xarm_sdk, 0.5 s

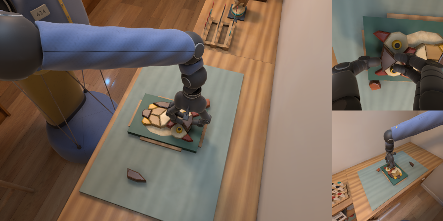R 812 -87 57, 0 0 -100, -98 -17 0, 30, tips 0 -28 159, 15 24 160, -15 24 160. Base. Camera 980 -578 893, -26 49 -83, 88 47 0
arm.set_servo_cartesian([812.4, -87.3, 57.0, 179.8, 0.2, -80.0])
arm.set_gripper_position(167)
arm.move_thumb(0.0, -28.0, 159.1)
arm.move_index(15.2, 24.3, 160.3)
arm.move_middle(-15.2, 24.5, 160.5)
base.move(0.0, 0.0, 0.0)

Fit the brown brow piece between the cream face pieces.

arm.set_servo_cartesian([812.3, -87.3, 44.9, 179.8, 0.2, -80.0])
arm.set_gripper_position(85)
arm.move_thumb(0.0, -22.0, 156.2)
arm.move_index(15.2, 19.3, 158.1)
arm.move_middle(-15.2, 19.5, 158.4)
